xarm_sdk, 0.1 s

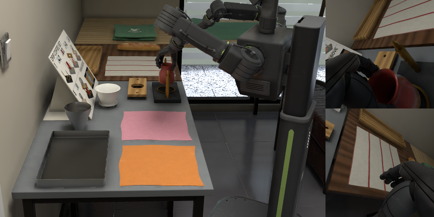R 465 -328 179, 0 0 -100, 100 0 0, 81, tips 13 -10 103, 18 89 104, 3 90 105, -11 90 102, -24 88 86. L 491 -49 134, 0 0 -100, -99 17 0, 50, tips 12 -10 104, 19 -73 105, 3 -72 105, -11 -64 102, -23 -67 92. Base. Camera -324 1724 795, 39 -83 -41, -90 -43 2
right.set_servo_cartesian([464.7, -328.1, 178.9, -179.9, -0.1, 90.0])
right.set_gripper_position(850)
right.move_thumb(12.5, -10.4, 103.3)
right.move_index(17.8, 89.0, 104.3)
right.move_middle(3.3, 89.6, 105.3)
right.move_ring(-10.6, 89.9, 102.2)
right.move_little(-23.7, 87.8, 85.8)
left.set_servo_cartesian([491.0, -49.0, 134.5, 180.0, 0.0, -99.8])
left.set_gripper_position(524)
left.move_thumb(12.4, -9.9, 104.5)
left.move_index(18.5, -72.8, 105.3)
left.move_middle(3.3, -71.6, 105.3)
left.move_ring(-10.8, -64.3, 102.0)
left.move_little(-23.1, -67.0, 91.9)
base.move(0.0, 0.0, 0.0)

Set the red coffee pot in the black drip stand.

right.set_servo_cartesian([464.8, -328.0, 178.8, -179.9, -0.1, 90.0])
left.set_servo_cartesian([490.9, -46.3, 116.8, 180.2, -1.0, -99.8])
left.set_gripper_position(364)
left.move_thumb(15.4, -38.9, 97.5)
left.move_index(16.5, -53.8, 103.3)
left.move_middle(3.7, -61.4, 103.9)
left.move_ring(-10.8, -63.7, 101.9)
